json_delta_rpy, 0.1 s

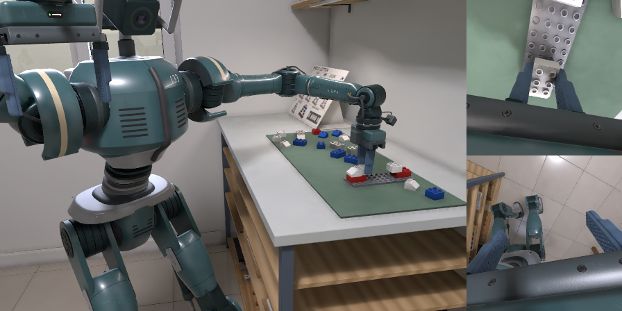R 314 -273 1194, 0 0 -100, 0 -100 0, 110. L 402 510 891, -1 0 -100, 81 -58 -1, 30. Base. Camera 827 -465 1266, -67 68 -31, 72 69 -4

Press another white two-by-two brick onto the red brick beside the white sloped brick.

{"left": {"position": {"x": 0.5, "y": 1.0, "z": 0.0}, "grip": 0.00}}
